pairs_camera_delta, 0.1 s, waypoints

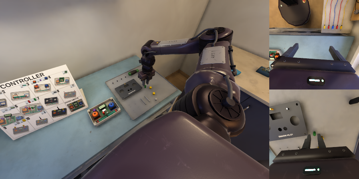R 81 -46 796, 0 62 79, 86 -41 32, 23. L -398 320 279, 0 62 78, -85 41 -33, 110. Base. Head -46 52. Camera 650, 0 -62 -78

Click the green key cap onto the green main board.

R: position x=+2 y=+10 z=+13 rotation rx=-0.1 ry=-0.3 rz=-0.1 | L: position x=+0 y=+0 z=+0 rotation rx=+0.0 ry=+0.0 rz=+0.0 | base forward=+0 left=-1 turn_left=+0.0
